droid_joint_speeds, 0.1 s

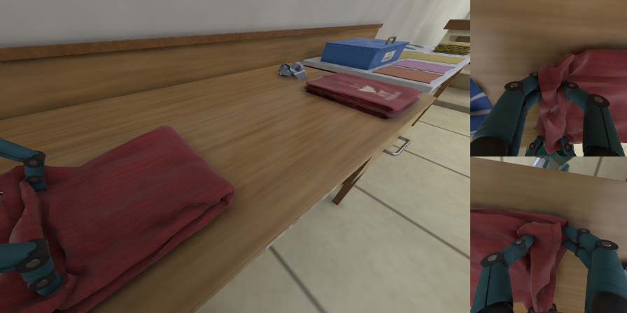R joints 95 -15 -87 77 -99 82 155, 202 225 835, 4 -6 -100, -73 68 -7, 48, tips 0 -33 146, 12 32 146, -12 32 147. L joints 49 87 -63 121 -100 65 -8, 343 347 839, 3 -6 -100, 58 -81 7, 4, tips 0 21 144, 12 -1 145, -12 0 145. Torso joints 487. Base. Head 0 42. Camera 192 0 1051, 74 0 -67, 0 -100 0

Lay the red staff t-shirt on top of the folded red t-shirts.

[-0.03, 0.02, -0.04, 0.03, -0.03, -0.03, 0.02, 0.62, 0.000, 0.000, 0.000, 0.000, 0.000, 0.000, 0.000, 0.000, 0.000, 0.00, 0.00, 0.00, 0.00, 0.00, 0.00, 0.00, 1.00, 0.000, 0.000, 0.000, 0.000, 0.000, 0.000, 0.000, 0.000, 0.000, 0.000, 0.000, 0.000, 0.00, 0.00, 0.00]
